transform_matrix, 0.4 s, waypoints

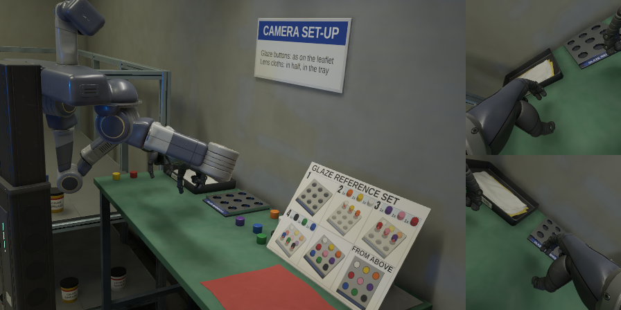R 425 -102 88, 4 7 -100, 100 -5 4, 58, tips 15 10 124, 24 83 125, 7 83 125, -10 40 66, -21 39 59. L 433 101 87, 3 -8 -100, -100 5 -3, 58, tips 15 -10 124, 24 -84 125, 6 -83 126, -10 -40 66, -21 -39 60. Base. Camera -512 -1301 627, 67 70 -26, 73 -68 6
right matrix: 0.049 0.998 0.039 0.425 0.996 -0.052 0.073 -0.102 0.075 0.036 -0.997 0.088; gripper: 0.058; thumb: 0.015 0.010 0.124; index: 0.024 0.083 0.125; middle: 0.007 0.083 0.125; ring: -0.010 0.040 0.066; little: -0.021 0.039 0.059
left matrix: -0.048 -0.998 0.031 0.433 -0.996 0.046 -0.079 0.101 0.077 -0.035 -0.996 0.087; gripper: 0.058; thumb: 0.015 -0.010 0.124; index: 0.024 -0.084 0.125; middle: 0.006 -0.083 0.126; ring: -0.010 -0.040 0.066; little: -0.021 -0.039 0.060
base: 0.000 0.000 0.000

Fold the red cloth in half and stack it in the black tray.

right matrix: 0.049 0.998 0.040 0.424 0.996 -0.052 0.077 -0.104 0.079 0.036 -0.996 0.087; thumb: 0.015 0.011 0.124
left matrix: -0.048 -0.998 0.030 0.433 -0.996 0.045 -0.080 0.098 0.079 -0.034 -0.996 0.088; index: 0.024 -0.083 0.125; middle: 0.006 -0.083 0.125; little: -0.021 -0.039 0.059
base: -0.011 -0.050 -0.017
